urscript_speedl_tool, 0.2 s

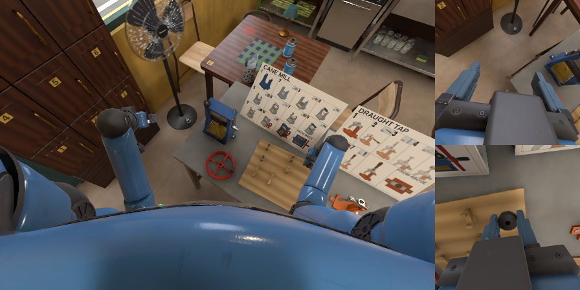R 444 855 302, 0 100 0, 87 0 -49, 33. L -284 583 374, -11 82 56, 98 0 19, 94. Base. Camera 1708, 0 90 43, 100 0 0

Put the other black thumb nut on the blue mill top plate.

speedl(in_tool([0.003, -0.153, -0.110, 0.01, 0.01, -1.29]), a=5) # right
rq_move(254) # right
speedl(in_tool([0.000, 0.000, 0.000, 0.00, 0.00, 0.00]), a=5) # left
rq_move(0) # left
set_base([0.000, 0.000, 0.00])
